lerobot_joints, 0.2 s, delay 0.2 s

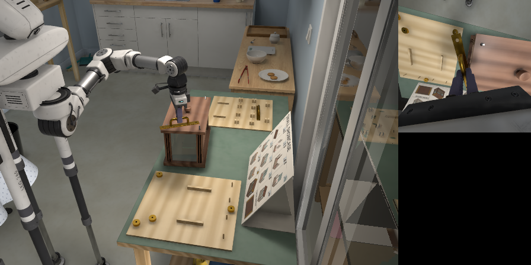R joints -87 104 78 110 72 96 -51, 629 218 269, 0 -1 -100, -42 91 -1, 9. Torso joints 650. Base. Camera 927 -917 965, -16 82 -55, 98 18 -1
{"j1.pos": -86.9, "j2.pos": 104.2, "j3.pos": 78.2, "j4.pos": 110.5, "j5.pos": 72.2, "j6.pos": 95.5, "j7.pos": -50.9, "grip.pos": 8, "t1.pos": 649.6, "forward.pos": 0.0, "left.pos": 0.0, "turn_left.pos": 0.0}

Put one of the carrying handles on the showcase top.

{"j1.pos": -87.6, "j2.pos": 101.5, "j3.pos": 77.9, "j4.pos": 105.5, "j5.pos": 75.2, "j6.pos": 98.3, "j7.pos": -24.9, "grip.pos": 0, "t1.pos": 649.7, "forward.pos": 0.1, "left.pos": 0.1, "turn_left.pos": 0.0}
